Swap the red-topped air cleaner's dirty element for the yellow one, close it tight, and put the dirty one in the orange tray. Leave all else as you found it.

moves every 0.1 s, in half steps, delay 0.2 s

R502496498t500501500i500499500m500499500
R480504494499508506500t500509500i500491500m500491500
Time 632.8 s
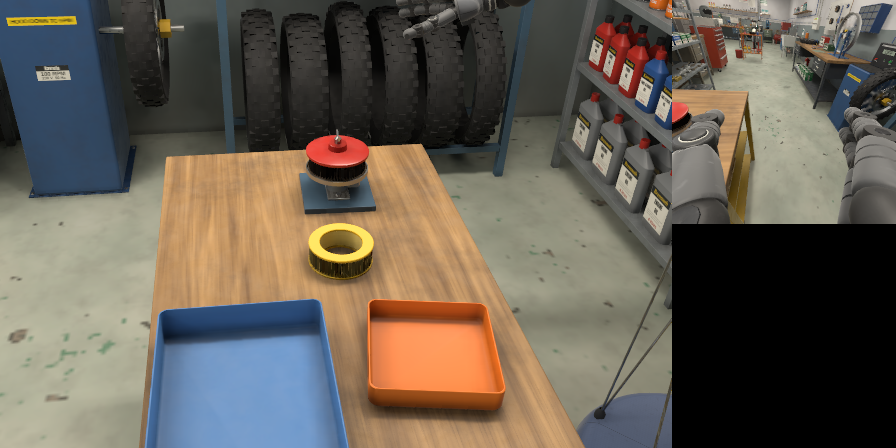C534 R548634666404529500499497600152t500408677i515590678m485590678e687513662

R444516490497520515500t500512500i500488500m500488500
R420526483494528520500t500511499i500489499m500489499
R413526477493530522500t500508499i500490499m500490499e424614583
R415520468490530521500t500506500i500489500m500489500
R419518461486528518500t500506500i500488500m500488500
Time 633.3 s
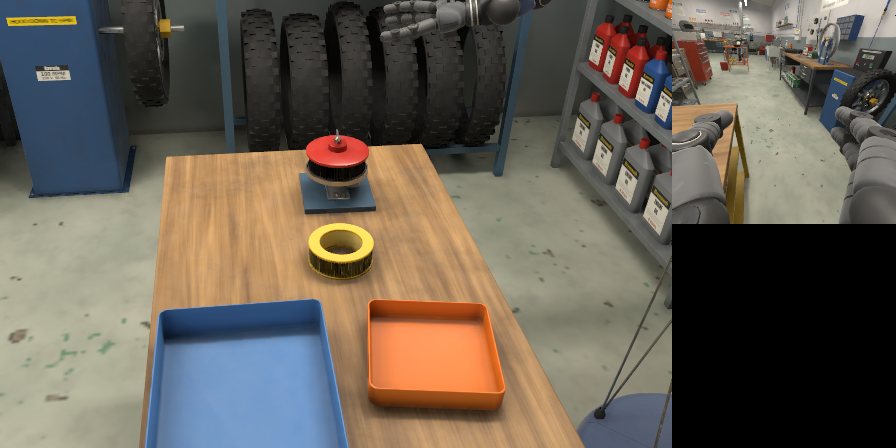C534 R533639663403518516516502599130t500422676i515575678m485575678e676530676

R424512454483524514500t500506500i500488500m500488500
R431510450478520513500t500507500i500488500m500488500
R441506448476518510500t500508500i500488500m500488500
R452504449477514505500t500509500i500488500m500488500
R463500453478508503500t500509500i500488500m500488500
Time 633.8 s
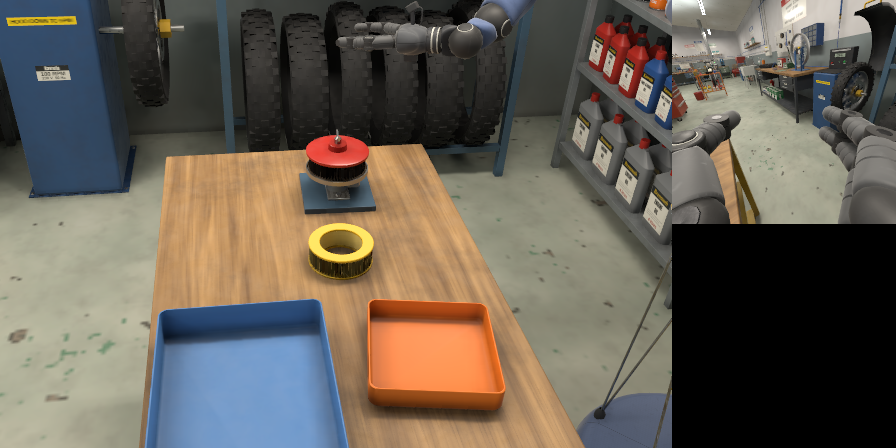C534 R513643652407511534536522591102t500432677i515557678m485557678e660560690

R472498459478506501500t500509500i500488500m500488500
R477496462478504501500t500509500i500488500m500488500
R480496466479504499500t500510500i500488500m500488500
R484496465481502498500t500510500i500488500m500488500
R486496466481502498500t500512500i500488500m500488500
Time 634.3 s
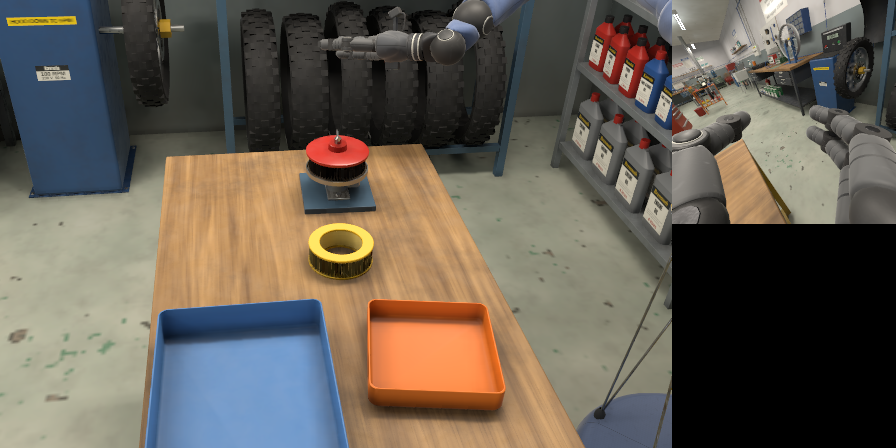C534 R505644641409517537541540582070t500447677i515539678m485539678e656587698

R488496466481502496500t500512500i500488500m500488500
R488496464478502495500t500512500i500495500m500495500
R490496463478502495500t500512500i500495500m500495500
R490496463478504495500t500512500i500497500m500496500
R492494463478504495500t500505500i500499500m500499500
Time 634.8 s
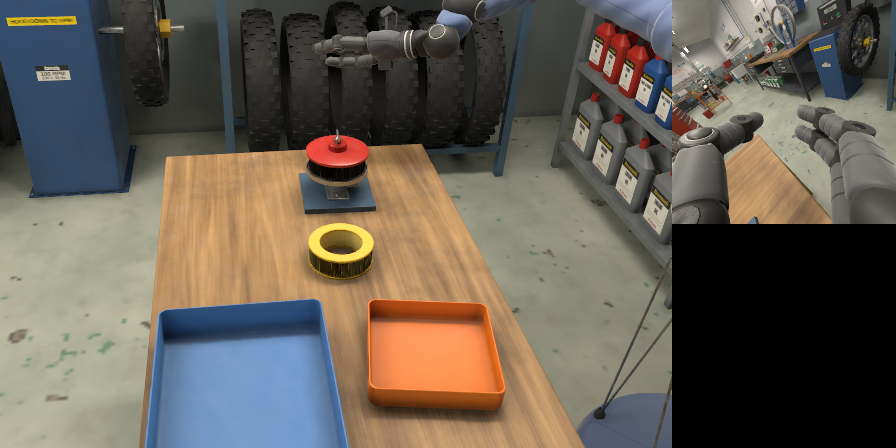C534 R501644632410527533543554573039t500465677i515526678m485526678e647615698

R491496461476504493500t500505499i500494499m500494499
R493494461475502491500t500503500i500499500m500499500
R495494458475502489500t500504499i500498499m500497499
R496494464479504490500t500510497i500494498m500494498e438532463
R497496470484504491500t500501500i500500501m500501500e459492481
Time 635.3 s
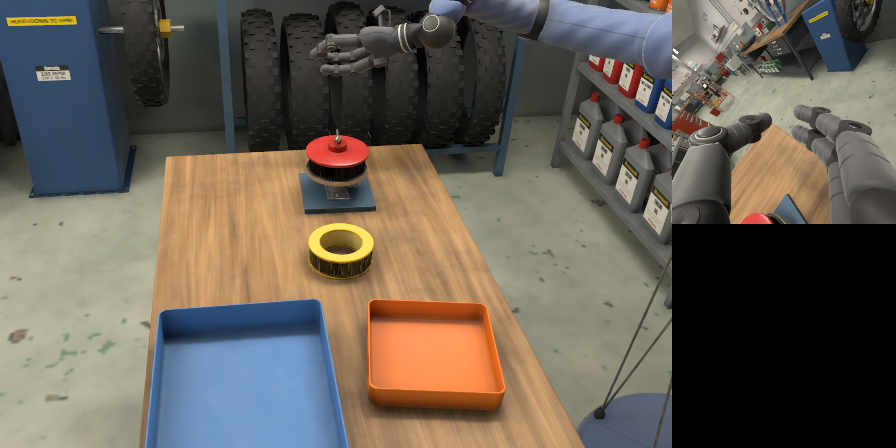C534 R498644622412540526547566559025t500473676i515522678m485521678e630641688

R499494476486502493500t500503500i500498500m500498500e484462500
R501496477486500493500t500498502i500504501m500504501e495452503
R501496479488500492500t500499501m500503501e497452507
R501496479488500492500e499450506
R501496479488500492500e499456504
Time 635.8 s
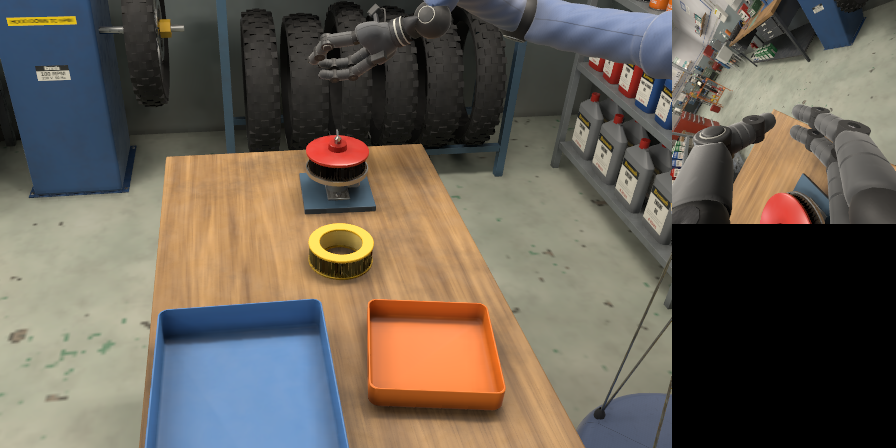C534 R497644615415549521552569549022t500477676i515521678m485521678e622633685

R503496479486500493500e500458502
R503496477486500491500e498462500
R503494477485500489500e498458502
R503494475485502489500e497460503
R503498475485502489500e494466499
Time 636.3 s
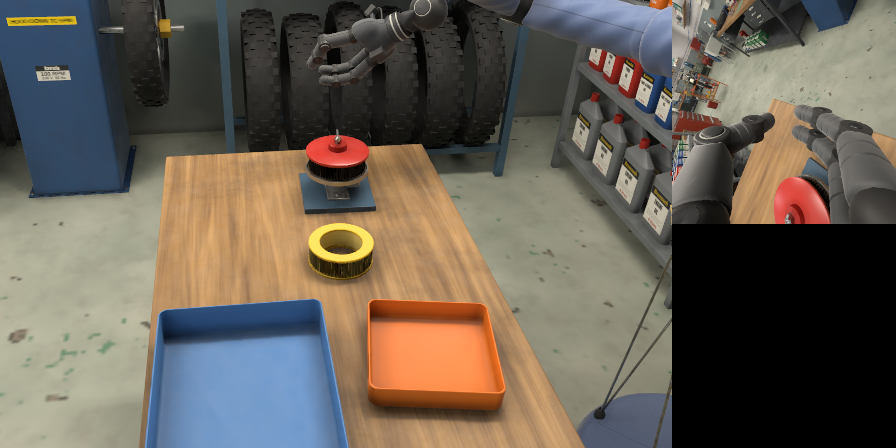C534 R497644609420557516558571540024t500476677i515523678m485522678e619622684

R502496473485500489500e496466501
R502494473483500487500e496466499
R502490471483502487500e491462496
R503498469484502485500
R505498468484500483500
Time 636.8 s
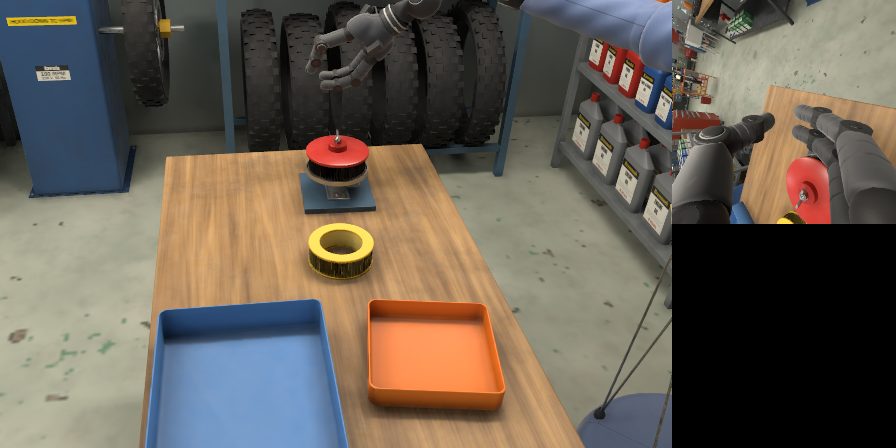C534 R497644603426567508566569530024t500476677i515523678m485522678e616613683

R506500470484500483500e494458493
R505498468485502481500e492444492
R505496460482502475500e482438482
R504496454481502471500e477444479
R506502454483504469500e471444472
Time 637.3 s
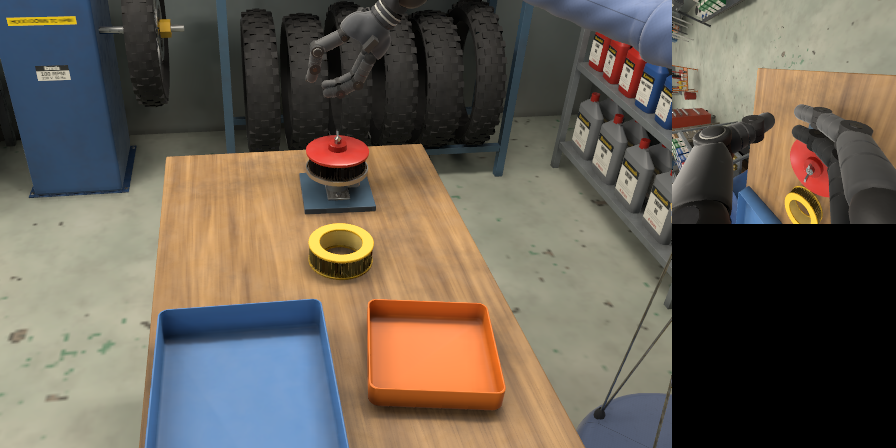C534 R498645594438579499577561520024t500476677i515523678m485522678e611603679

R508504455487504468500e468442466
R510506455490502465500e466432460
R510508455492502465500e462428451
R510510455496502464500e458422440
R511514457500502463500e453420429
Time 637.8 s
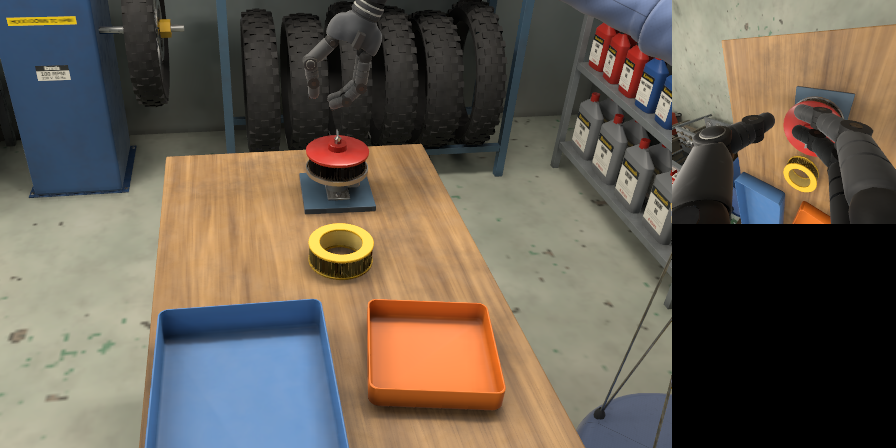C534 R501648582464593491592536511024t500476677i515523678m485522678e602585668

R511516459506502464500e451418417
R512520460511500465500e447418403
R511518469512498471500e456434412
R510512479510498481500e466454430
R506506490506500490500e481478461
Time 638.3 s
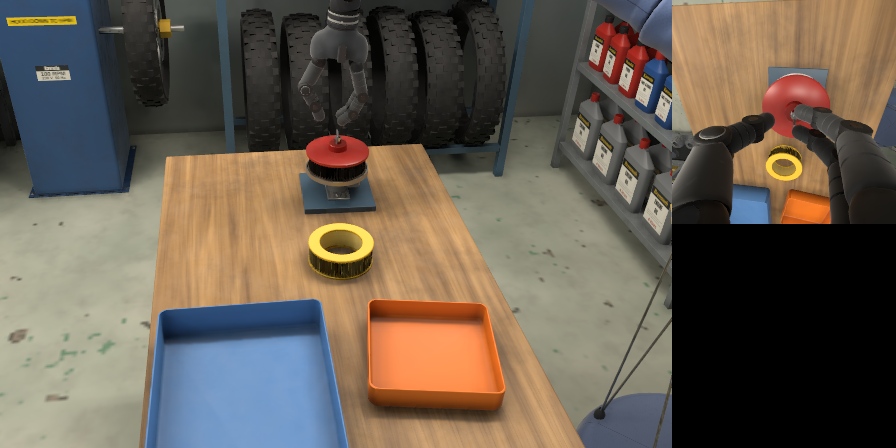C534 R504653572495600497599505512024t500476677i515523678m485522678e590563646

hold
hold
hold
hold
hold
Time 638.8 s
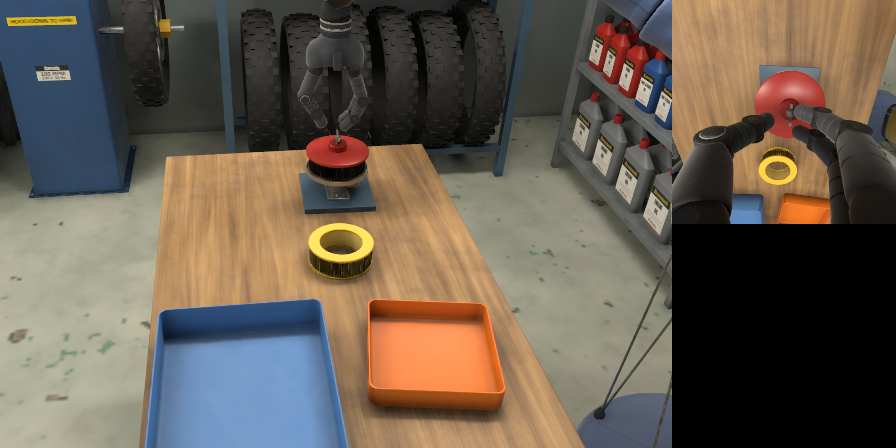C534 R504655571500600500599500512024t500476677i515523678m485522678e588560642

R503496497
R505494497
R505494497
hold
hold
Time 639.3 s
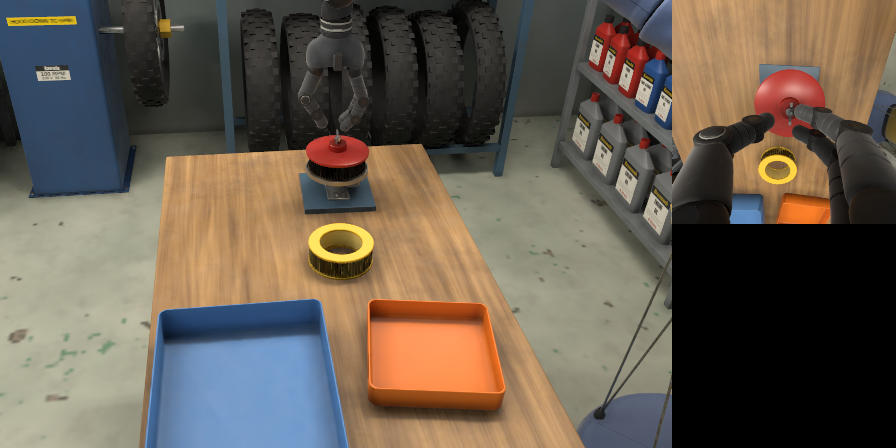C534 R505654571500600500599500512024t500476677i515523678m485522678e588560642

R512516499e500498500
R520534500502498500500t500501500i500499500m500499500e504494501
R518536500e500502502
R508526498500500500500e497512503
R504514499e494512501
hold
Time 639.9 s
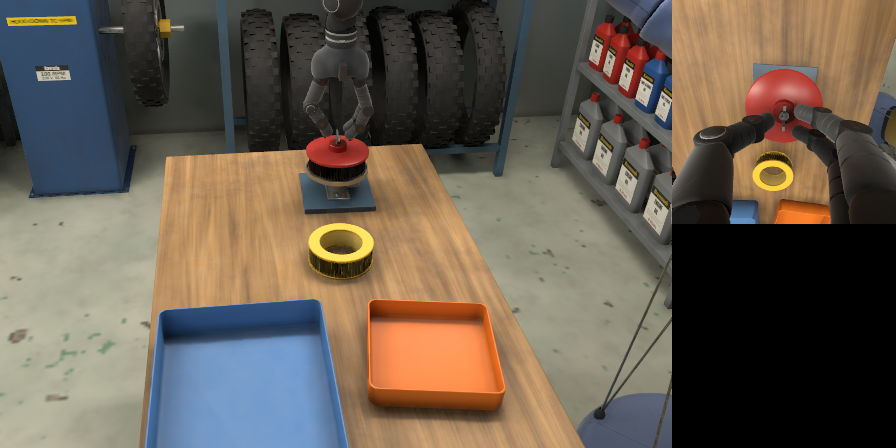C534 R507661571500600501599500513022t500477676i515522678m485522678e589559642

hold
Rt500504500i500496500m500496500
Rt500505500m500495500
Rt500505500i500495500m500495500
Rt500505500i500495500m500495500
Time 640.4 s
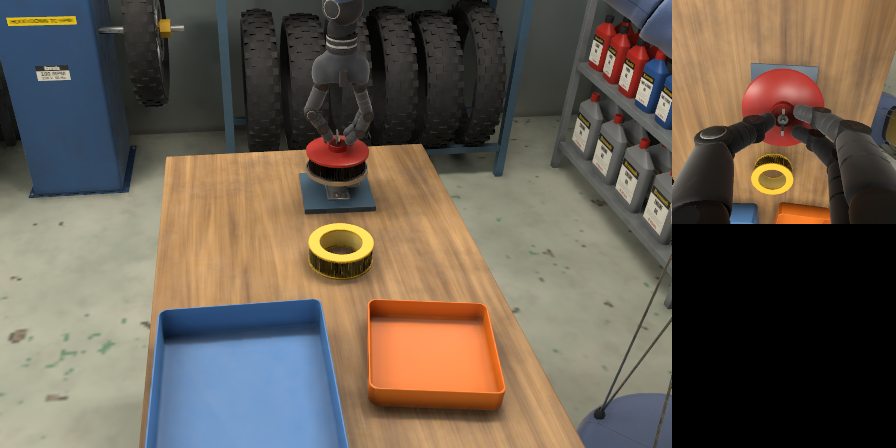C534 R507662571500600500599500512018t500479676i515520678m485520678e589559642

Rt500499500i500495500m500495500
Rt500499500i500495500m500495500
Ri500495500m500495500
Ri500495500m500495500
Ri500495500m500495500
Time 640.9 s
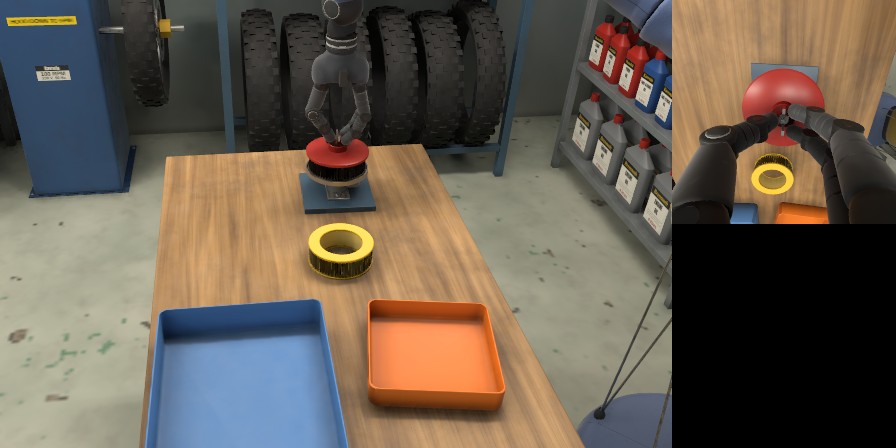C534 R507662571500600500599500512009t500481677i515513678m485512678e589559642

Rt500502499i500499499m500499499
Rt500507497i500497498m500496497
Rt500512495i500494496m500493496
Rt500513495i500492496m500491496
Rt500511496
hold
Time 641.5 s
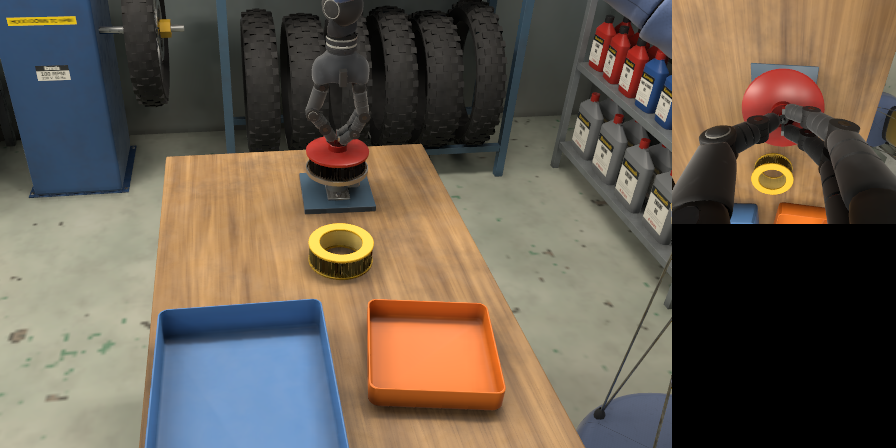C534 R507662571500600500599500512003t500484675i515509677m485509677e589559642

Rm500491496
hold
R502496498500494500500
R502496498500466500500
R502496498500436500500
R502496498500422500500e500488492
R502498500500418500500t500508497i500486495m500495498
R500500500500418500500t500505498i500485495m500499500
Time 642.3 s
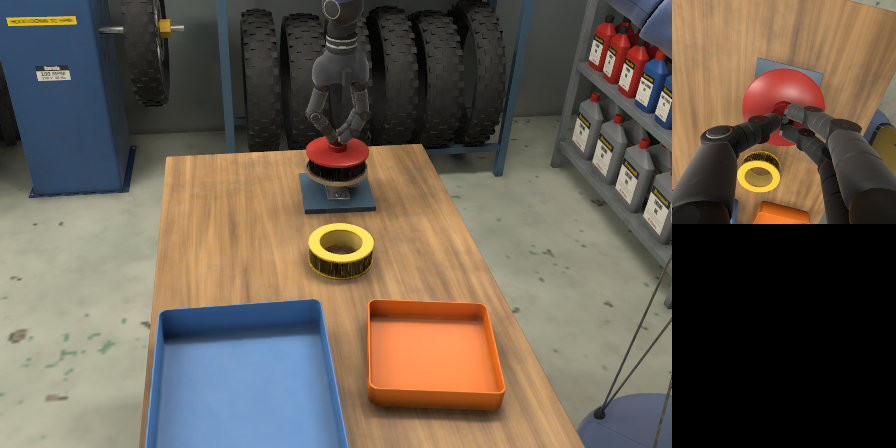C534 R507662571500600500590500543000t500487675i515514678m485505676e589558642

R500500498500418500500e500488490
R500500498500416500500i500482493
R500500498500422500500t500503499i500488495
R500500498500452500500t500501500i500497499m500498500
R502500498500482500500t500498500i500503500m500499499
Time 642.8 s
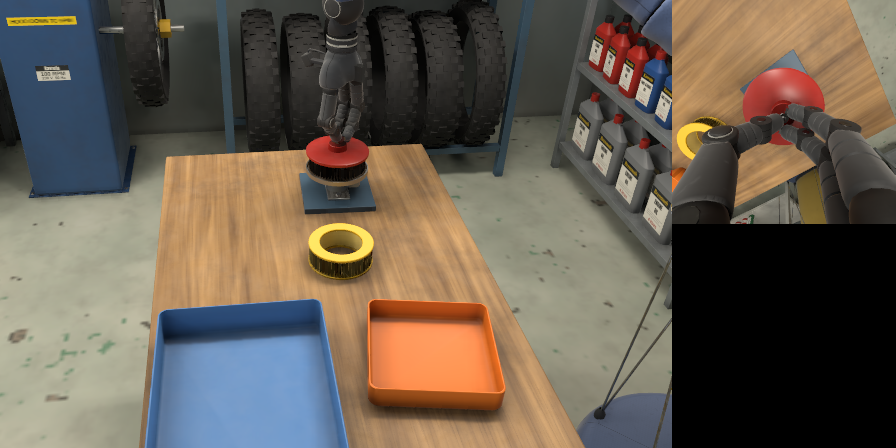C534 R508662572500600500536500593000t500488674i515512678m485506676e590554640

Rt500497500i500504500m500501499
R502500498t500496500i500504500m500502499
Rt500495501i500505500m500503500
Rt500483502i500513500m500516501
Rt500480502m500520501
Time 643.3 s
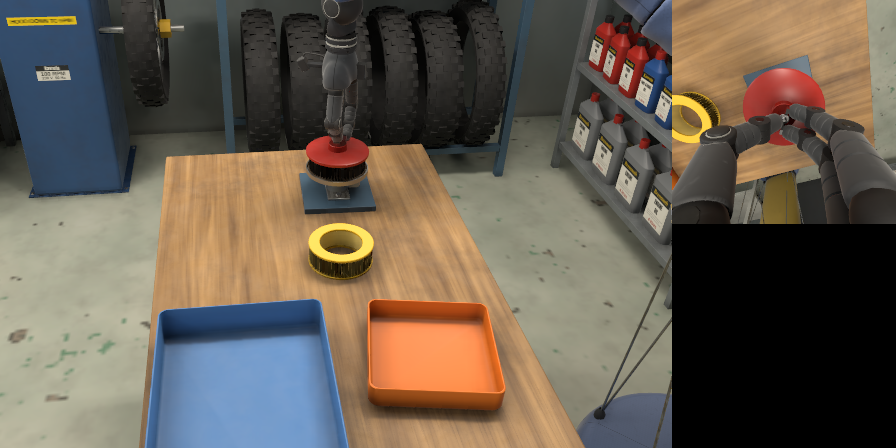C534 R507662571500600500522500598005t500485674i515516679m485509676e590553640

Rt500488502m500516502
Rt500498501m500508501
hold
R502496500
R502494502t500501500
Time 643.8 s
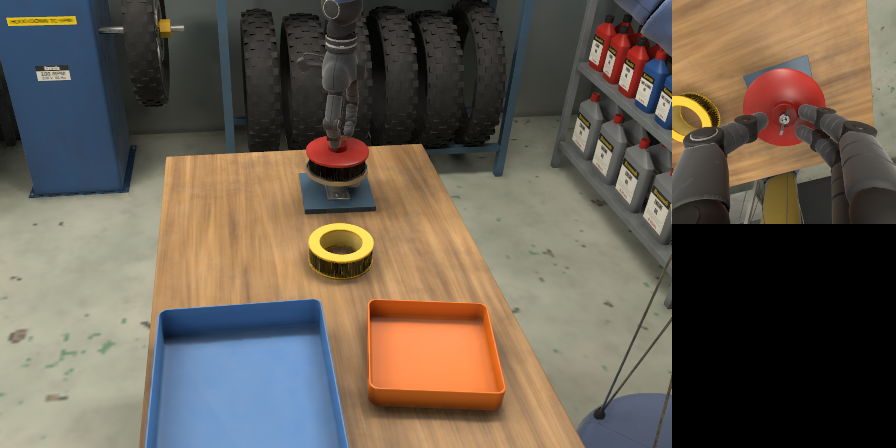C534 R507662571500600500522500598037t500469676i515528679m485528678e590553640

R505492505
R505492505
R505496503
hold
hold
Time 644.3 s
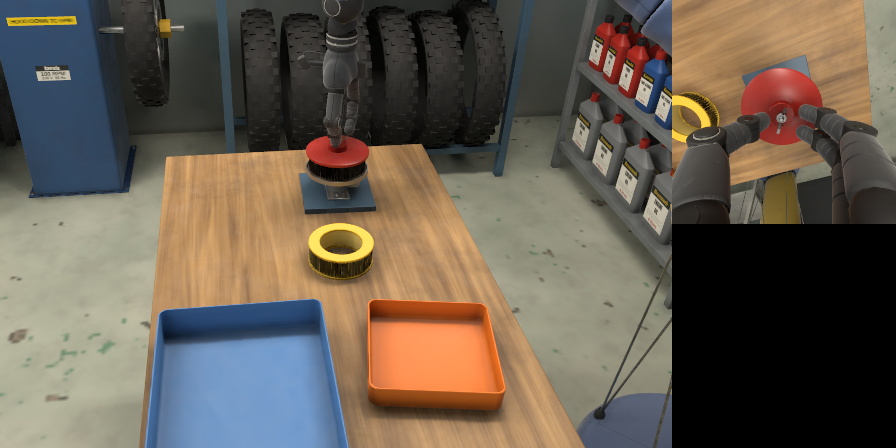C534 R508662573500600500522500598036t500470676i515529679m485528678e591553641

hold
R517494502
R534494507
R541494519e524504532
R534496531
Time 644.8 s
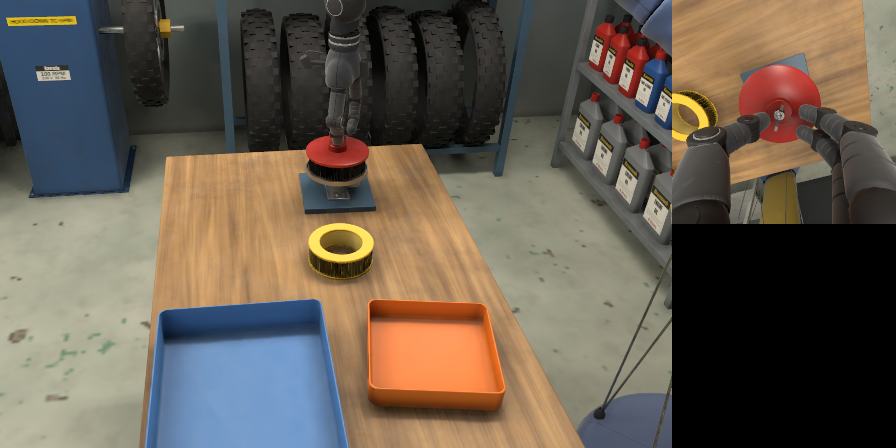C534 R511662574500600500522500597036t500470676i515529679m485528678e593554644

R514496544
R490498547
R467498536t500503499
R454498516t500504499
R452496488
